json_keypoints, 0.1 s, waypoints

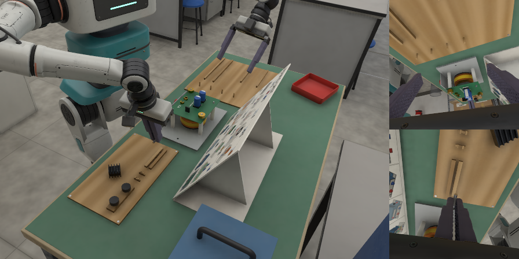R 453 -145 75, -10 29 -95, -95 -31 0, 5. L 389 306 127, 2 -64 -77, 100 3 0, 128. Base. Camera 973 -582 686, -49 58 -65, 73 68 5
{"right": {"points": [465.0, -179.6, 189.2, 465.3, -140.9, 75.0, 441.6, -148.7, 75.0]}, "left": {"points": [386.4, 383.3, 219.3, 462.7, 308.4, 127.4, 314.7, 304.0, 127.3]}, "base": [0.0, 0.0, 0.000]}

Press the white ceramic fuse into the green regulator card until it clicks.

{"right": {"points": [416.7, -51.0, 224.8, 415.1, -12.6, 110.6, 395.9, -19.0, 110.6]}, "left": {"points": [385.8, 383.1, 219.9, 462.2, 308.2, 128.1, 314.3, 304.1, 127.6]}, "base": [-0.1, 0.1, 0.000]}
